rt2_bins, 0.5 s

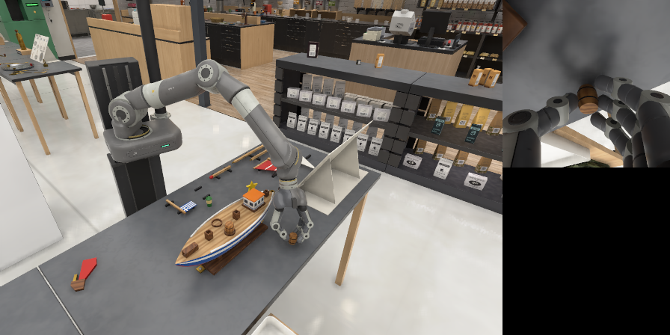R 730 331 42, 34 -9 -94, 38 92 5, 24, tips 0 -22 175, 30 20 177, 0 25 178, -30 18 177. Base. Camera 1262 -191 776, -71 46 -53, 54 84 1

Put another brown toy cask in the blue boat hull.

0 124 121 198 128 129 131 239 128 128 128 128 128 128 128 128 128 128 128 128 128 128 128
